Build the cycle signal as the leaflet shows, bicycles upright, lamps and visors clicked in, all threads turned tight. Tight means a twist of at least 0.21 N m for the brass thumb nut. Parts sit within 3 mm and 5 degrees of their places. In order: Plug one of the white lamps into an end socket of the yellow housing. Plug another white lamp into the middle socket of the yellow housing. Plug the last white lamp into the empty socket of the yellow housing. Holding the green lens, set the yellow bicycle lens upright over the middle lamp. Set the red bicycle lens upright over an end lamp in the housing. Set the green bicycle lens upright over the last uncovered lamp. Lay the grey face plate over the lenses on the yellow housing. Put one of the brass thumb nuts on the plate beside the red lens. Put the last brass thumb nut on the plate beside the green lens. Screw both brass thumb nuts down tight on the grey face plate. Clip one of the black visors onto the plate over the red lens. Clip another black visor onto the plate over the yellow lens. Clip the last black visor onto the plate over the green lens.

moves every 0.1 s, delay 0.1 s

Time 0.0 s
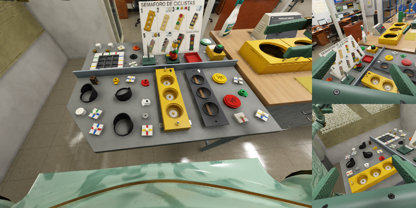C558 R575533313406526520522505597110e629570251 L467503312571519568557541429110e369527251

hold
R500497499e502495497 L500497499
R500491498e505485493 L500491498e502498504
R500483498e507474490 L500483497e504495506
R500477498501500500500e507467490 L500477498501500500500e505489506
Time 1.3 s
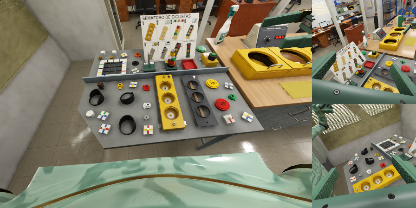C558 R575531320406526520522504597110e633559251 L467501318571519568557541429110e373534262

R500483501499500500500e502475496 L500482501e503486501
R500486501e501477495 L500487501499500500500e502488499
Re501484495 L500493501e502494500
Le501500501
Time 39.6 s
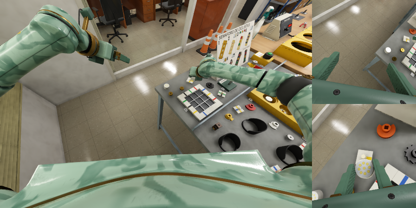C558 R574624378510581558598502479036e610558289 L459569347527573563592500461098e385550277

R556498485497512500500
R555499486498513500500
R555500486498513500500
R555500486498512500500
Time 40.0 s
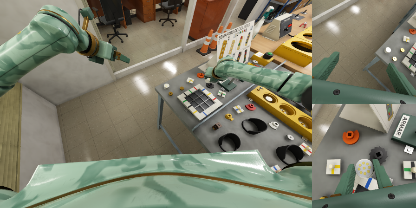C558 R597624371520583552592502461036e619555282 L459569347527573563592500461098e385550277

R556500485498512499500
R555499484499513499500
R554499483499513499500
R553500481499513499500
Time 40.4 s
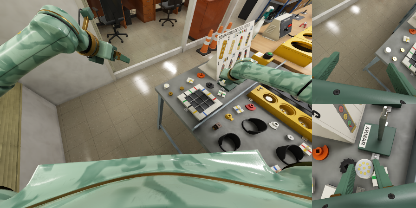C558 R621624365529584545584501445036e625552274 L459569347527573563592500461098e385550277

R553500480500513498500
R553499478500513498500
R552499476500512498500
R551500475500513498500
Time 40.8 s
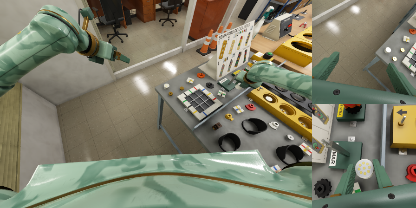C558 R643624356539584538572499430036e630550267 L459569347527573563592500461098e385550277

R550500474501513497500e508492486
R550499472501513497500
R549499471502512497500
R548500469502512497500
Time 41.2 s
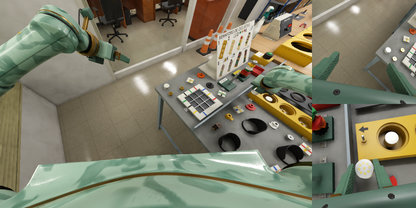C558 R665624345548582531558498418036e633548261 L459569347527573563592500461098e385550277

R547499467502512497500
R545499466502512497500
R542499466503512497500
R539499466503511497500
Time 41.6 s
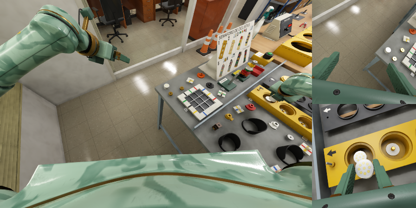C558 R684624331557578525542498409036e636546255 L459569347527573563592500461098e385550277

R530499472502508497500
R521499480501506498500
R511499490
R504499497500501499500
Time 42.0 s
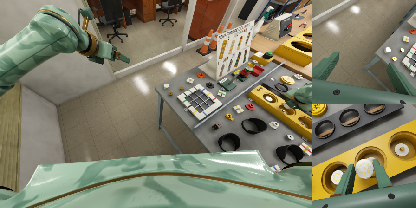C558 R696623320562576521532500405036e637545252 L459569347527573563592500461098e385550277

hold
hold
R506508500
R512516500
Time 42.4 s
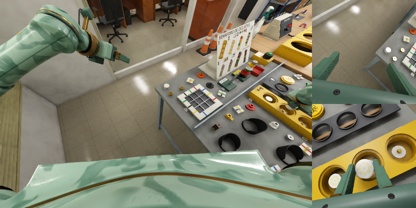C558 R696623320562575521532500405036e636546253 L459569347527573563592500461098e385550277

R511520500
R506519500
R502518500501500499500
R501516499
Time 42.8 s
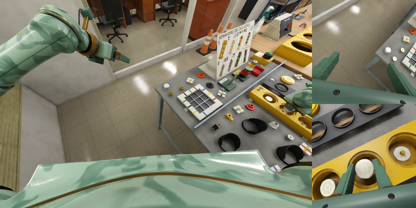C558 R700632320562575521532500405036e633552258 L459569347527573563592500461098e385550277

R500515499
R500513499
R499513499
R499512499
